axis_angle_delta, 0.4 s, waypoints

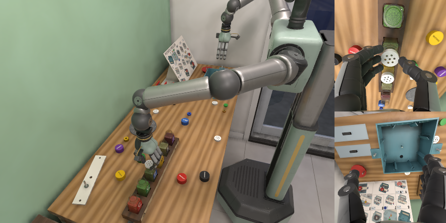R 400 -335 270, 1 0 -100, 0 100 0, 126, tips 0 -75 145, 23 74 147, 0 74 147, -23 74 147. L 543 605 134, -1 0 -100, 100 1 -1, 34, tips 0 26 145, 23 -22 146, 0 -26 147, -23 -21 146. Base. Camera 213 1126 859, 32 -73 -60, -93 -36 -5

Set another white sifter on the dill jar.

right position: 0.0 0.0 0.0
left position: 0.0 -0.2 0.0; gripper: 1.9; thumb: 0.0 -0.3 -0.1; index: 0.0 -0.1 0.0; middle: 0.0 0.4 -0.1; ring: 0.0 0.0 0.0
base: 0.0 0.0 0.0
